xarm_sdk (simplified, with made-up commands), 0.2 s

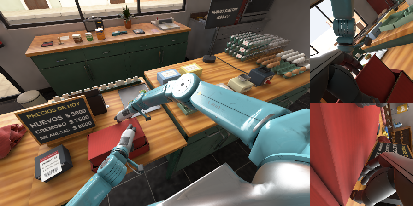R 598 -68 76, 50 1 -87, -2 100 0, 24, tips 15 27 124, 21 67 125, 4 66 125. L 419 -69 124, 37 -21 -90, -79 44 -43, 72, tips 17 -3 125, 21 -92 126, 4 -89 125. Base. Head -26 46. Camera 101 -35 686, 63 -30 -72, -43 -90 0
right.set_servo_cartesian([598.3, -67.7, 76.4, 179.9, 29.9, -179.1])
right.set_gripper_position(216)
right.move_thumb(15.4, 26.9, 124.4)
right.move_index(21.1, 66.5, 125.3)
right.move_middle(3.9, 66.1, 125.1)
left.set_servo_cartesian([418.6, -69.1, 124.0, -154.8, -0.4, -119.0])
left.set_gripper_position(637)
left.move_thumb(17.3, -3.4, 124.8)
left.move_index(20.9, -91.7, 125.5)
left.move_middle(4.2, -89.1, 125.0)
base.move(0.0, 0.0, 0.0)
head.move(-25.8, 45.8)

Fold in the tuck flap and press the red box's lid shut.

right.set_servo_cartesian([598.9, -67.8, 76.4, 179.9, 29.9, -179.1])
right.move_thumb(15.4, 27.0, 124.4)
right.move_index(21.0, 66.2, 125.3)
right.move_middle(3.9, 66.3, 125.2)
left.set_servo_cartesian([412.9, -67.3, 122.7, -160.5, -0.2, -119.0])
left.set_gripper_position(504)
left.move_thumb(15.2, -8.8, 125.0)
left.move_index(20.7, -87.8, 126.0)
left.move_middle(4.3, -87.5, 125.0)
